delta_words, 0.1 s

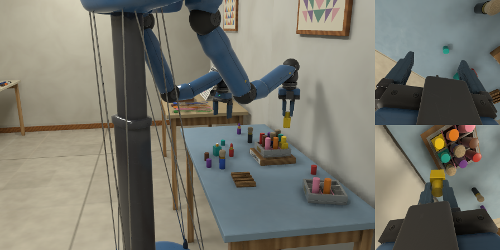R 475 409 1621, 0 100 0, -99 0 16, 23. L 184 464 1840, 0 100 0, 62 0 -79, 94. Base. Camera 625, 0 27 96, 100 1 0

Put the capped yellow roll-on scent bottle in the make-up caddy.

R near 1 tipaway 0 close 9 L right 0 B500499500
